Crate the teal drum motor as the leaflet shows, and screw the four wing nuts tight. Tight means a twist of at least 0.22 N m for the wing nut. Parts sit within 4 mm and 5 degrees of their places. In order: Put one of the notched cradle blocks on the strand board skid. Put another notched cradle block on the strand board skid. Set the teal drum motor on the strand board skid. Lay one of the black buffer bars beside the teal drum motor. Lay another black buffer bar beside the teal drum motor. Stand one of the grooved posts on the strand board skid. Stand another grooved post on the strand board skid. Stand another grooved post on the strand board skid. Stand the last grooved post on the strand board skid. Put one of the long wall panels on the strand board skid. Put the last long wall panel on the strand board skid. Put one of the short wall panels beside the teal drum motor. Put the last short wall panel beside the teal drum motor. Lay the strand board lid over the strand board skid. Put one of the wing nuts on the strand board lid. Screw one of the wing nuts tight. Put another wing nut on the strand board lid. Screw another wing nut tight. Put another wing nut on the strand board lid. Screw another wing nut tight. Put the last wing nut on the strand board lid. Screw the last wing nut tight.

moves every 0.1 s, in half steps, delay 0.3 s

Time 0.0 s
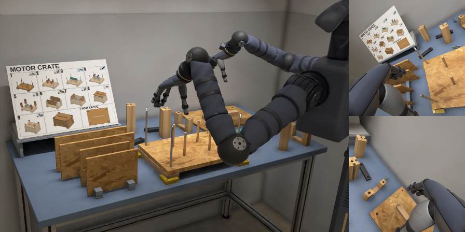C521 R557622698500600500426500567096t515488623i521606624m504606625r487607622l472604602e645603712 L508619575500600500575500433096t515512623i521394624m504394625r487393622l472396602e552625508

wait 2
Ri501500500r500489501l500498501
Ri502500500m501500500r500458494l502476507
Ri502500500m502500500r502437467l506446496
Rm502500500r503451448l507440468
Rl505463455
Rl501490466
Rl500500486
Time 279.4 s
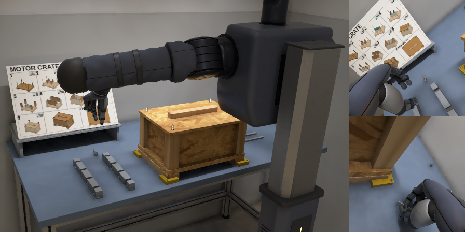C521 R567685684500600500405500531004t515534624i515562625m506544571r490540563l479539556e646608629 L440639594500600500547500412027t515474625i523432625m506432626r490460566l478461560e444572494

R500414500e525460514
R500414500t501505499i501496499r500502499e522460515
R500414494500496500500t500504499
R500414485500494500500
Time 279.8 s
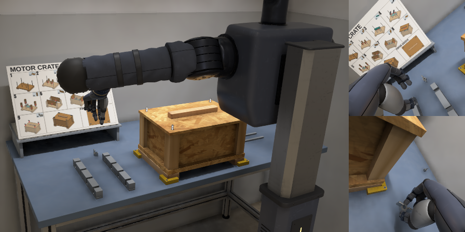C521 R567669684500600501405499531005t515533624i515562625m507544567r490540560l479540554e652601631 L440639594500600500547500412027t515474625i523432625m506432626r490460566l478461560e444572494

R505418464498486499500i500496499
R508426440498474499500t500505499i500495499
R511440418500464500500t501504499
R512456401498458499500t501506499l500501500
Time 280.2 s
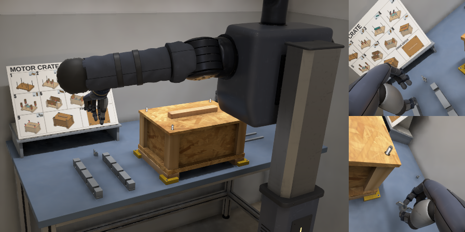C521 R567650682500600501404499528005t515533624i516562625m507544566r490542559l479540554e658593633 L440639594500600500547500412027t515474625i523432625m506432626r490460566l478461560e444572494

R513466391498454499500t501507498i501493498m500500499r499500499l500501499
R513466391498454499500t501508498i501492498m500500498r499501498
R513466391498454499500t501508497i502491497m500501498l500501498e526478491
R513466391498454499500t501509497i502490497m500501498r500501498
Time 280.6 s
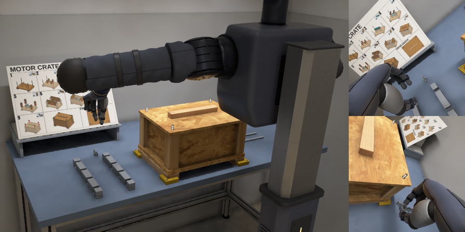C521 R570638663500600501400500500004t515534624i515562625m507544566r490542559l479541553e666589630 L440639594500600500547500412027t515474625i523432625m506432626r490460566l478461560e444572494

R513466391498454499500
R513466391498454499500t501510497m500500499
R514470393498454499500r500500499
R512478401496456501500
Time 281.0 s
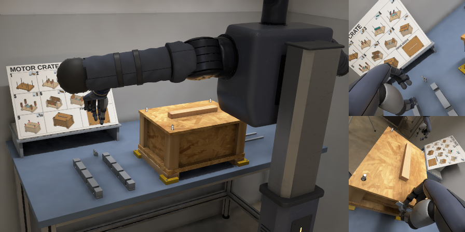C521 R572631639500600502406501467004t515534624i516561625m507545564r490543557l478542551e670585628 L440639594500600500547500412027t515474625i523432625m506432626r490460566l478461560e444572494

R506504433496470501500
R502530467498486499500
R501528490t501508498i501492498
R501512498t500505499i500496499
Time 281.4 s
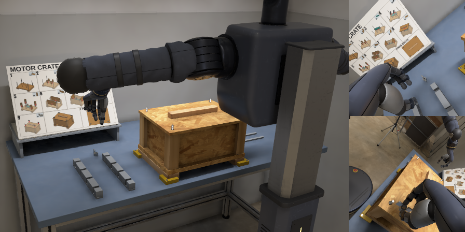C521 R575625617500600501421500439004t515534624i516561625m507545563r490543556l478542551e670585628 L440639594500600500547500412027t515474625i523432625m506432626r490460566l478461560e444572494

Rt500503499m500500501r500500501l501499501
Ri500496499m500499502r500499502l501499502
Rm500499503r500499502
R501502504499500504500r500499502
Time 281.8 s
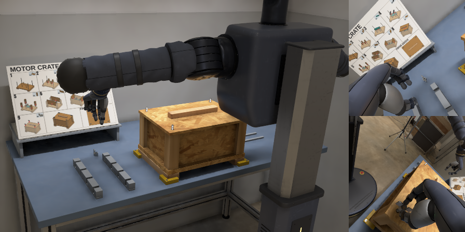C521 R575630615500600500423500436004t515534624i516562625m507545563r490543556l478542551e670586628 L440639594500600500547500412027t515474625i523432625m506432626r490460566l478461560e444572494

R500506506500500508500
hold
R502502501499500502500
hold
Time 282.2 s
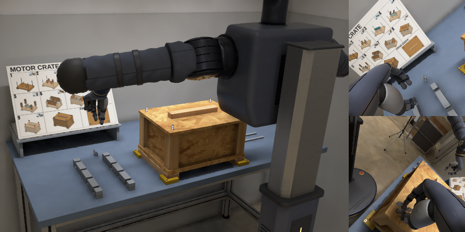C521 R575630615498600500423499436004t515533624i515562625m507544566r490542559l479541553e671586627 L440639594500600500547500412027t515474625i523432625m506432626r490460566l478461560e444572494

hold
hold
hold
R500502500
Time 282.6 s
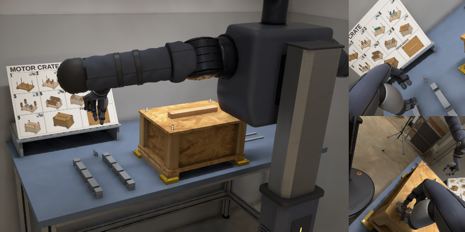C521 R575631616497600500423497436004t515533624i515562625m507544566r490541559l479541553e672586627 L440639594500600500547500412027t515474625i523432625m506432626r490460566l478461560e444572494

R499504497499500502500
R499508497
R501510498
R500510500
R500508500
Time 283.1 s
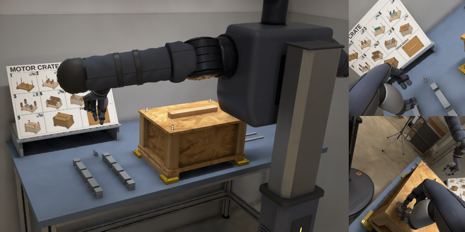C521 R575632615496600499423496436004t515533624i515562625m507544566r490541559l479541553e672586626 L440639594500600500547500412027t515474625i523432625m506432626r490460566l478461560e444572494

R500508500
R500508500
R500506500
R500504500
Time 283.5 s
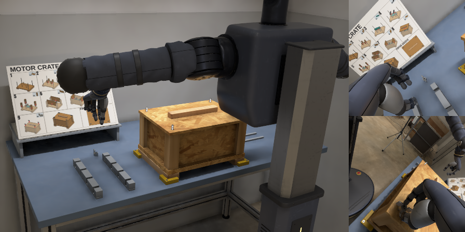C521 R575634615496600499423496436004t515533624i515562625m507544566r490541559l479541553e672587626 L440639594500600500547500412027t515474625i523432625m506432626r490460566l478461560e444572494

hold
hold
hold
Rt500502500i500498500
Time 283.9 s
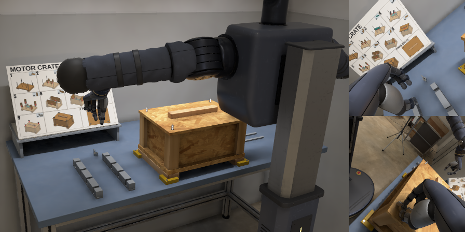C521 R575635615496600499423496436004t515533624i515562625m507544566r490541559l479541553e672587626 L440639594500600500547500412027t515474625i523432625m506432626r490460566l478461560e444572494

Rt499500500i500501500
Rt500499500i500501500
Rt500497500i500503500
Rt501496500i500504500
Rt501492500i500508500m500500502r500500502l500500501
Rt500489500i500510500r500499504l500499504
Rt500491500m500500502r500499505
Rt500494500m500500506r500499504l500499504
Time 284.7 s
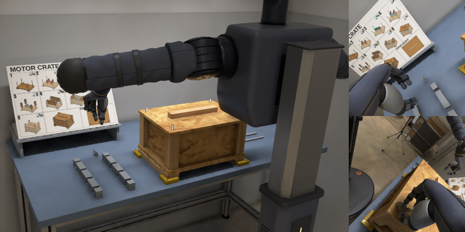C521 R575635615496600499423496436012t515528624i515567626m507544567r490541560l479541553e672587626 L440639594500600500547500412027t515474625i523432625m506432626r490460566l478461560e444572494

Rr500500502
Rr500500502
Rl501500501
R502496507501500498500m499500501
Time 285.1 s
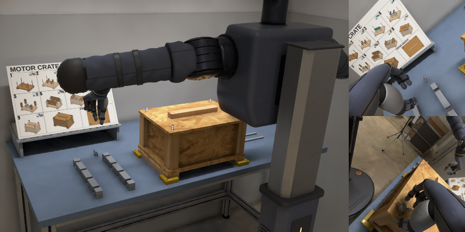C521 R575635615496600499423496436025t515519624i515575626m507544572r490540565l478539558e672587626 L440639594500600500547500412027t515474625i523432625m506432626r490460566l478461560e444572494

R504490520502500492500
R509490532500500492500
R514494542
R527498535
R545500518
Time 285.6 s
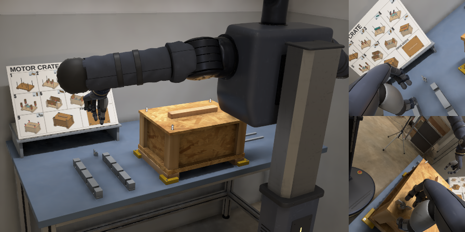C521 R576634618499600500423499436026t515519624i515575626m506544574r490540566l479539559e671587627 L440639594500600500547500412027t515474625i523432625m506432626r490460566l478461560e444572494

R549502492
R538502466i500495499
R513502450i501494499
R483502447
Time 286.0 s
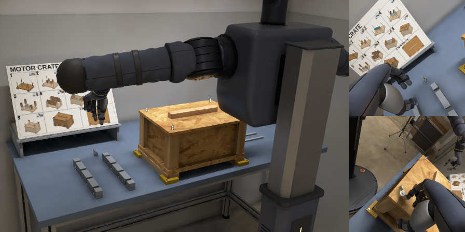C521 R583633624500600500423500436028t515519624i515579626m506544574r490540566l479539559e677582624 L440639594500600500547500412027t515474625i523432625m506432626r490460566l478461560e444572494

R459500464e468522522
R446500492i500503501
R453500523i499504501
R473502546i499505501
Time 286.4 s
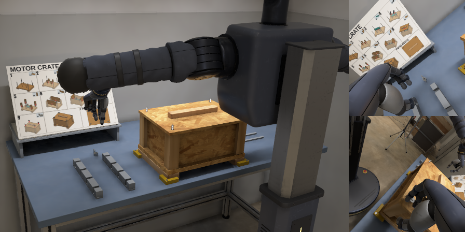C521 R583633615500600500423500436024t515518624i516571624m506544574r490540566l479539559e676583624 L440639594499600500547500412027t515474625i523432625m506432626r490460566l478461560e444572494

R502500553502500501500
R531500541i499501500
R548500519i499499500
R554500489i499497500
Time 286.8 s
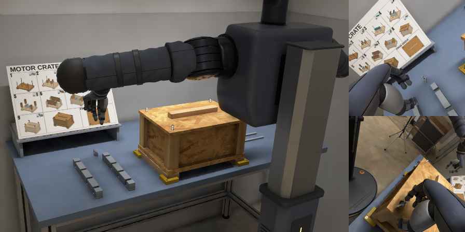C521 R576634621500600500423500436026t515519624i516576626m506544574r490540566l479539559e670586628 L440639594500600500547500412027t515474625i523432625m506432626r490460566l478461560e444572494

R538500464i500495500
R514502448
R484502449i502496499
R459502462i501499500
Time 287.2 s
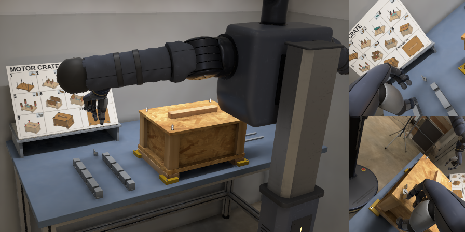C521 R585633623500600501423500436028t515518624i513579626m506544574r490540566l479539559e679581622 L440639594500600500547500412027t515474625i523432625m506432626r490460566l478461560e444572494

R447500490
R451500523i500503500
R472500544i500504500
R500500552i499504500
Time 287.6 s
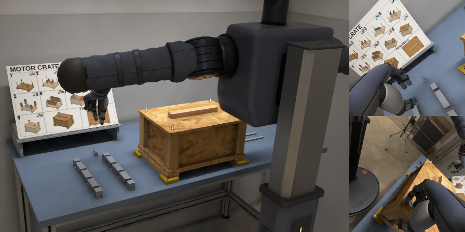C521 R581634614500600500423500436024t515518624i516571625m506544574r490540566l479539559e674585625 L440639594499600500547500412027t515474625i523432625m506432626r490460566l478461560e444572494

R529500542
R550500522i499499500
R553500491
R540502464i500495500
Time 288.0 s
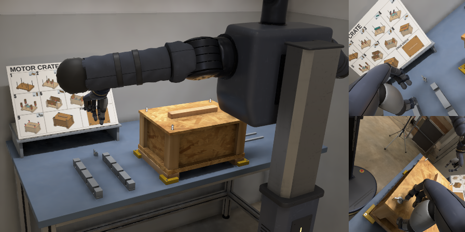C521 R577634623500600500423500436027t515518624i515578625m506544574r490540566l479539559e672586627 L440639594500600500547500412027t515474625i523432625m506432626r490460566l478461560e444572494

R513502450i501494500
R486502445
R461500463i501499500e471522520
R447500490
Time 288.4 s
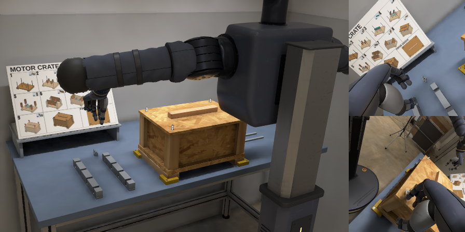C521 R586634620500600501423500436026t515518624i514576625m506544574r490540566l479539559e679581622 L440639594500600500547500412027t515474625i523432625m506432626r490460566l478461560e444572494

R452500521i500503500
R471500546i499504500
R500500552i499504500
R528500544i499502500
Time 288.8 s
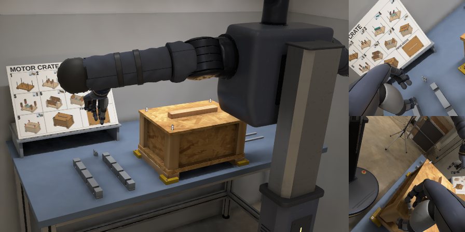C521 R578634615500600500423500436024t515518624i516571625m506544574r490540566l479539559e671587627 L440639594500600500547500412027t515474625i523432625m506432626r490460566l478461560e444572494

R548502521
R553502491i500497500
R537500468i500495500
R510500453i501494500
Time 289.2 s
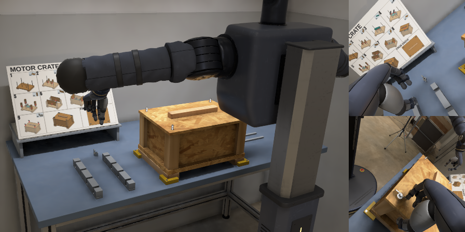C521 R579634624500600500423500436028t515519624i515579625m506544574r490540566l479539559e674584625 L440639594500600500547500412027t515474625i523432625m506432626r490460566l478461560e444572494

R495502456
R493502475i501499501
hold
Ri500503501
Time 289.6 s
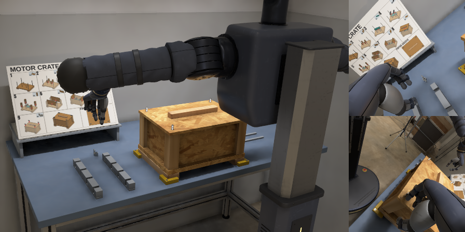C521 R585634618500600501423500436025t515518624i515573625m506544574r490540566l479539559e679582622 L440639594500600500547500412027t515474625i523432625m506432626r490460566l478461560e444572494

R499500497
R492500493i500504500
R479500485i500505500
R468500488
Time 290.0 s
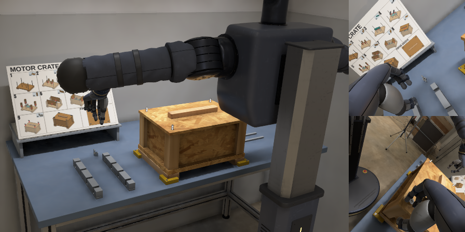C521 R584634616500600500423500436024t515518624i515572626m506544574r490540566l479539559e678582622 L440639594500600500547500412027t515474625i523432625m506432626r490460566l478461560e444572494

R460500502i499506500
R462500520i499506500
R476500537
R498500541
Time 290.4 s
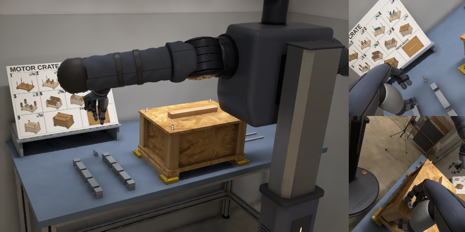C521 R580634615500600500423500436025t515518624i516573626m506544574r490540566l479539559e673586625 L440639594500600500547500412027t515474625i523432625m506432626r490460566l478461560e444572494

R520500536i499500499
R526500523i499497499
Ri500495500
R504500501i500493500
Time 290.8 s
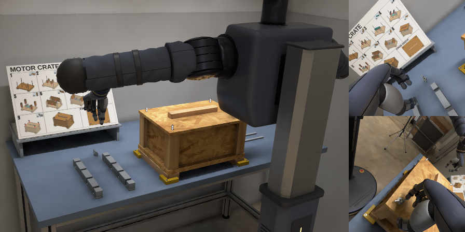C521 R576634622500600500423500436029t515518624i515581626m506544574r490540566l479539559e671587627 L440639594500600500547500412027t515474625i523432625m506432626r490460566l478461560e444572494

Ri501492500
Ri501492500
Ri501492500
Ri501492499
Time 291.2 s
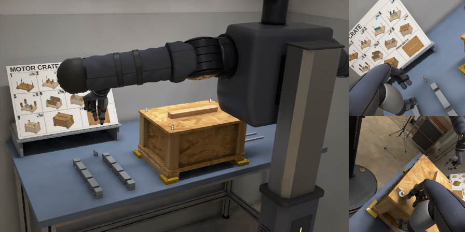C521 R579634624500600500423500436029t515518624i514581625m506544574r490540566l479539559e672586626 L440639594500600500547500412027t515474625i523432625m506432626r490460566l478461560e444572494

Ri501491499
hold
Ri502492499
Ri502492499
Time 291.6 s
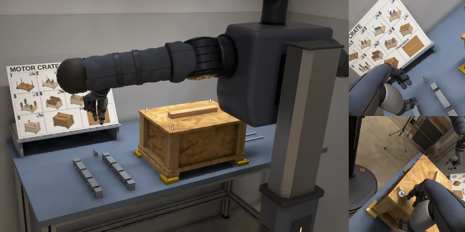C521 R579634624500600500423500436027t515518624i514578625m506544574r490540566l479539559e672586626 L440639594500600500547500412027t515474625i523432625m506432626r490460566l478461560e444572494

Ri501491499
R506500500
R510500501
R515500500
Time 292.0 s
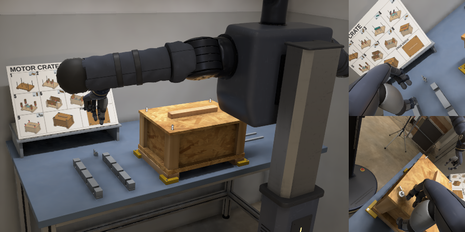C521 R579634624500600500423500436027t515518624i515576625m506544574r490540566l479539559e672586626 L440639594500600500547500412027t515474625i523432625m506432626r490460566l478461560e444572494

R519502500
R521502498
R523502493
R524502489i503490499
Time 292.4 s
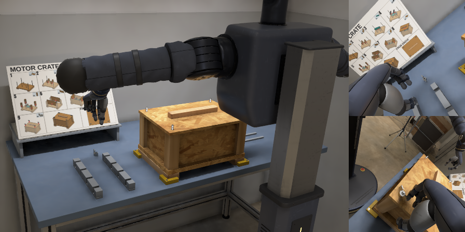C521 R580634624500600500423500436027t515518624i514576625m506544574r490540566l479539559e674585625 L440639594500600500547500412027t515474625i523432625m506432626r490460566l478461560e444572494

Ri503488499
R516502490
R513502491i504487499
Ri504486499
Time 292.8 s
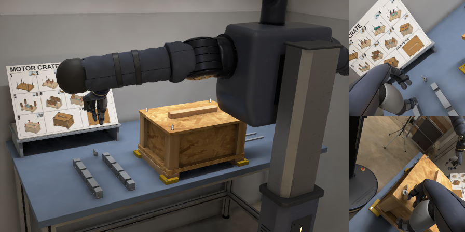C521 R583634623499600501422500437028t515518624i513579625m506544574r490540566l479539559e677583623 L439640594500600500547500412027t515474625i523432625m506432626r490460566l478461560e444572494

Ri505485499
R516502488i505484498
R518502483
Ri505483498
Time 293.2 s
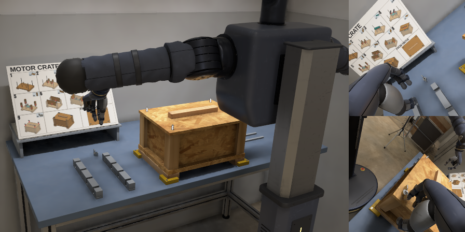C521 R583634623499600501422500437028t515518624i513579626m506544574r490540566l479539559e677583623 L439640594500600500547500412027t515474625i523432625m506432626r490460566l478461560e444572494

Ri505483498
R517502486i505483498
Ri505483498
hold
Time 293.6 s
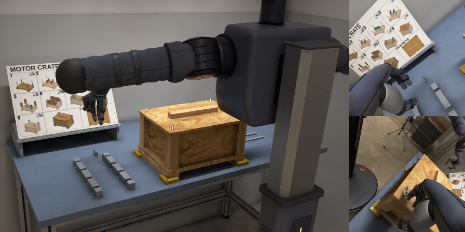C521 R583634623499600501422500438027t515518624i514577625m506544574r490540566l479539559e678582623 L439640594500600500547500412027t515474625i523432625m506432626r490460566l478461560e444572494

Ri506482497
Lt500504500i500495501m500503497
Ri506481497 Lt500515502i498482503m499516486
Lt500528501i496472501m499523468
Ri505481497 Lt501531498i496471497m500518459
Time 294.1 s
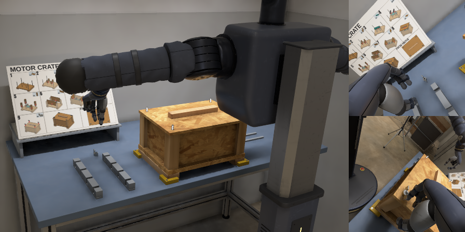C521 R583634623499600501422500438027t515518624i514577625m506544574r490540566l479539559e678582623 L439640594500600500547500412027t515474625i523432625m506433626r490460566l478461560e444572494

Lt501522496i494481495m501507467
Li495491497m501502485
Lm501501494
Ri505481496 Lm500500497
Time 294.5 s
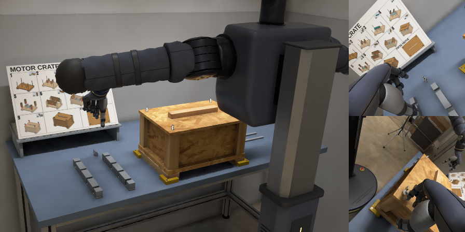C521 R583634623499600501422500438027t515518624i514576625m506544574r490540566l479539559e678582623 L439640594500600500547500412062t515505625i519400626m505457586r490460566l478461560e444572494

Lt500501500
Ri506480496
Lt500498501i500501500
R513502491 L503506505500506500500t500488502i500509502
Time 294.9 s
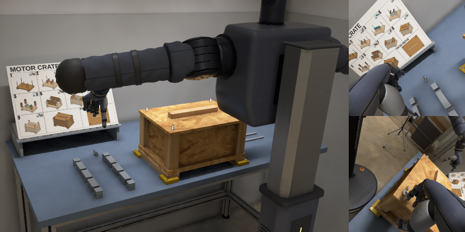C521 R583634623499600501422500438026t515518624i515576625m506544574r490540566l479539559e678582623 L439640594500600500547500412071t515512623i515394624m506457575r490460566l478461560e444572494

R503500497i504481496 L499524516500518500500t500489501i500512501
R498500499 L494548532500530500500t500488500i500515501
R495498503 L488566546502540501500t500490500i500512500
R493496502i502492498 L482576553500546500500t500488500i500512500
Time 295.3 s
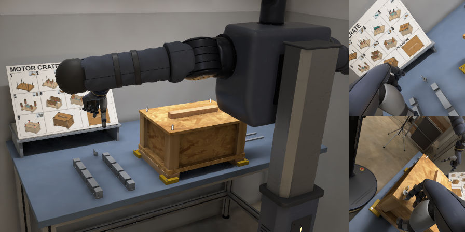C521 R582634623499600501422500438025t515518624i517574625m506544574r490540566l479539559e677584623 L439642595500600500544500410062t515505625i515400625m506457575r490460566l478461560e443573496

R491492501i499504502 L480576550500546500500t500487500i500512500e501526571
R494482500i497515503e496492507 L478572550502542501500t500488500i500512500e507534573
R503464497502502501500i497515503e508478502 L477568547501540503500t500490500i500506500e517552572
R511454504502506501500i497510501 L482566545501540503500t500492500i500505500e529570570
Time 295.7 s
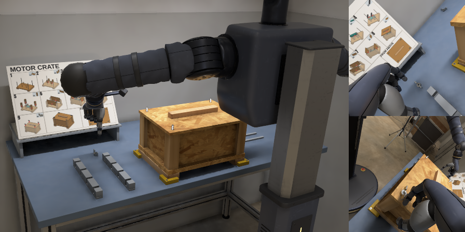C521 R581634624500600500423500436017t515518624i520558622m506544574r490540566l479539559e674585625 L436656605501600499514499401039t515491625i515418625m506457575r490460566l478461560e443579510

R507476540501522503500 L489554536502534501500t500500499i500504500r500500499l501500499e532564564
R494506582499538502500 L494542527502526501500t500494498i501512498m500500498r500500498l501500498
R485528604498546499500 L495522517501514503500t500499500i500502500m500499500r500500499l501500500
R478540611498546499500 Lt500490499i500507498m500499499r500500499l500500499
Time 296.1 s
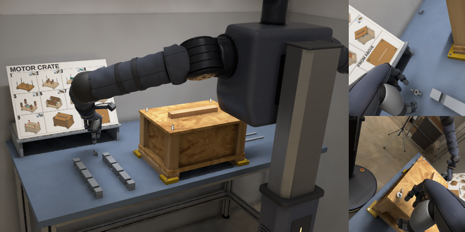C521 R582626625500600502421501439025t515519624i516574625m506544574r490540566l479539559e676581625 L432671615501600500485500401022t515479625i515427625m506457575r490460566l478461560e449592525

R476544610500546500500 Lt500501501i499496501m500500501r500500501l500500501
R477544608502548501500 L499500497500500500500m500500501
R476544610502548501500
R478544612502546501500
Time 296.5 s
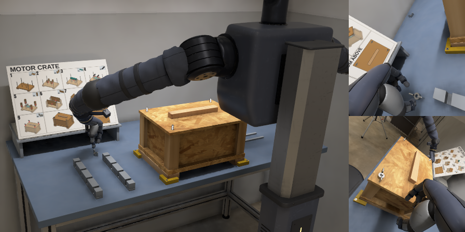C521 R578633648500600500405500469026t515518624i515575625m506544574r490540566l479539559e672585627 L431675618500600500476500403013t515473624i516434624m506456573r490460565l479461559e451595529

R476544610502546501500e453520523
R476542604500546500500
R482532586503538499500 L500498500
R487524561503526499500
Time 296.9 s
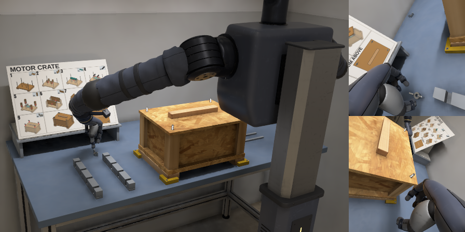C521 R573642672500600500400500504026t515518624i515575625m506544574r490540566l479539559e662590631 L431675618500600500476500403019t515477624i515429626m506456574r490460566l479461560e451595529

R492512531502514501500
R497504510
hold
hold
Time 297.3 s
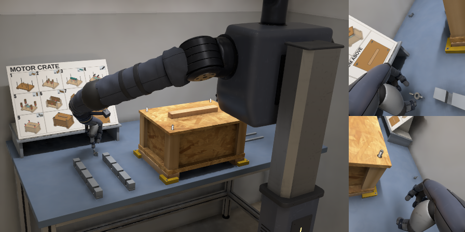C521 R570649688500600499404500528026t515518624i515575625m506544574r490540566l479539559e654593634 L431675618500600500476500403019t515477624i515429626m506456574r490460566l479461560e451595529

L497522501500504500500
L496546501500506500500
L498554499
L498542499
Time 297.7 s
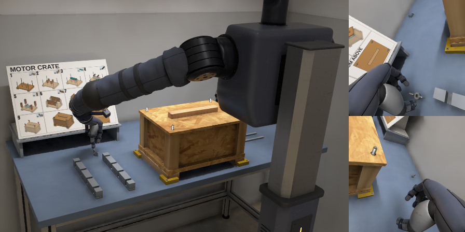C521 R570649689500600500404500529026t515518624i515575625m506544574r490540566l479539559e655593634 L431675618500600500476500403019t515477624i515429626m506456574r490460566l479461560e452596530

L501524498
L500508500
hold
hold
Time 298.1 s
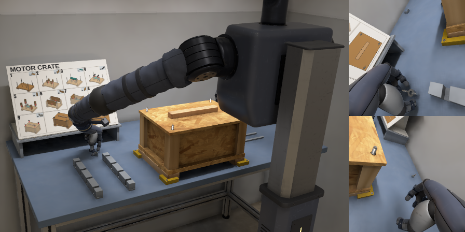C521 R570649689500600500404500529026t515518624i515575625m506544574r490540566l479539559e655593634 L430686618500600500474500404019t515477624i515429626m506456574r490460566l479461560e456602535

Lt500495500i500505500
Li500506500
Lt500495500i500506500
Lt499496500i500507500
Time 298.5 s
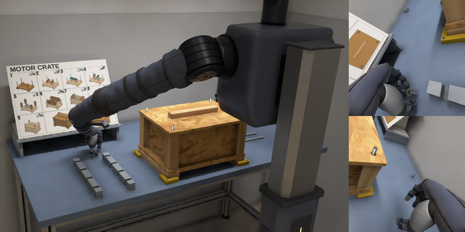C521 R570649689500600500404500529026t515518624i515575625m506544574r490540566l479539559e655593634 L430686618500600500474500404018t515476624i515430626m506456574r490460566l479461560e456602535

Lt500496500i501507500
Lt500496500i501507500
Lt500496500i501507500
Lt500497499i500505498
